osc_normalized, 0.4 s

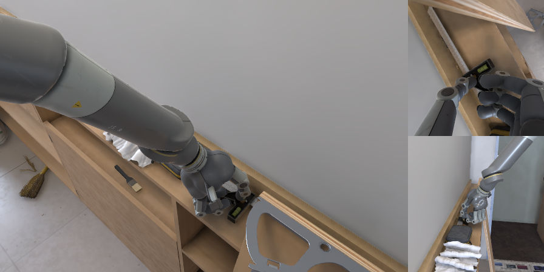R 142 650 36, 25 46 -85, -43 -74 -52, 2, tips 0 -11 180, 30 14 132, 0 15 132, -30 14 132. Camera 433 315 683, -54 45 -71, 64 77 0

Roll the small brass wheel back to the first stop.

[0.045, 0.024, 0.011, -0.032, 0.219, 0.008, 1.00, 0.000, 0.039, -0.011, 0.000, 0.000, 0.000, 0.000, 0.000, 0.000, 0.000, 0.000, 0.000]
